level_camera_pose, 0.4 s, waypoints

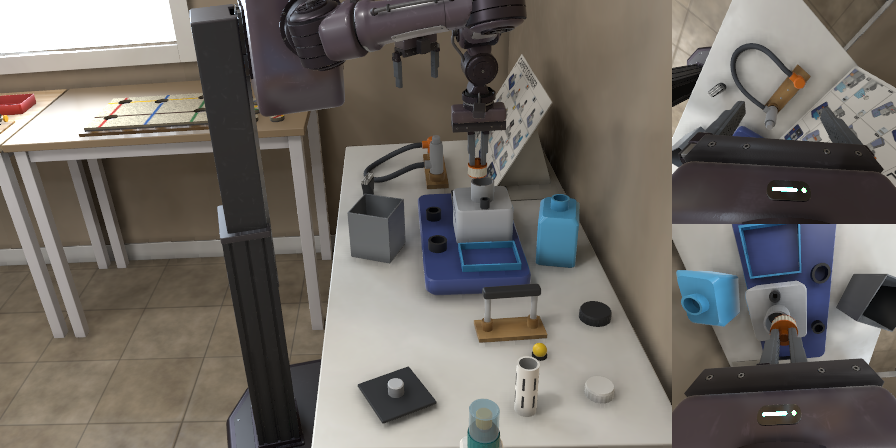R 257 644 1403, 0 100 0, -100 0 8, 13. L 174 603 1878, 0 100 0, 86 -1 51, 110. Base. Camera 872, -4 49 87, 100 8 0
R564661601500600500400500508013 L543651720500600500586499551110 B500500500

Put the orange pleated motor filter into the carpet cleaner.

R564661601500600500400500508011 L543651720501600500586499551110 B510489506
